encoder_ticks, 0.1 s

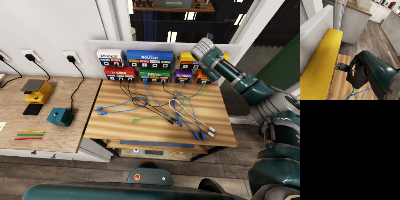R joints 61 40 -63 85 35 -112 143, 612 -293 167, 31 -1 -95, -28 -96 -8, 0, tips 16 37 107, 19 52 109, 7 44 66, -10 42 59, -21 41 53. Torso joints 758. Base. Head 3 57. Camera 124 -1 666, 54 3 -84, 5 -100 0
2746,2501,1334,3012,2441,772,3680,0,16,37,107,19,52,109,7,44,66,-10,42,59,-21,41,53,758,0,0,2048,2081,2700

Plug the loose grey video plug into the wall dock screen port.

2753,2498,1309,3012,2417,767,3658,0,18,45,103,20,45,105,7,44,65,-10,42,58,-21,41,53,758,0,0,2048,2079,2700
